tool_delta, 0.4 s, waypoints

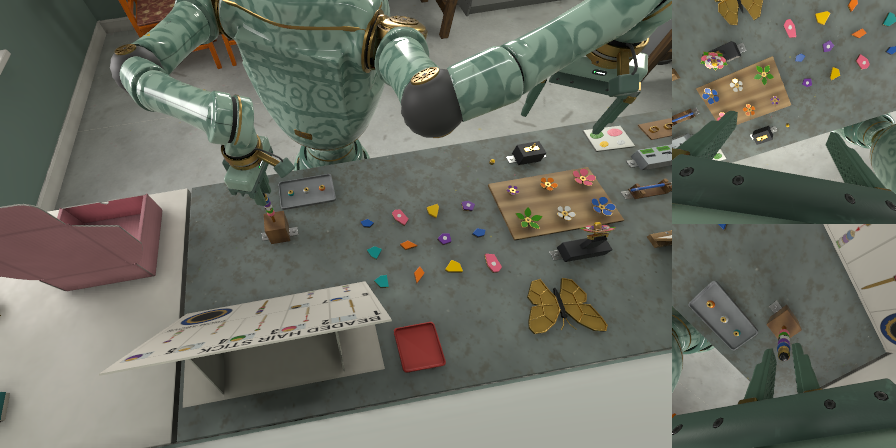R -185 573 393, 0 100 0, -23 0 -97, 21. L 383 448 456, 0 100 0, -91 0 42, 110. Base. Camera 756, -5 87 48, 100 5 0

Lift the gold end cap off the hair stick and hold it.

R500500500500500510486 L500500500 B500500500
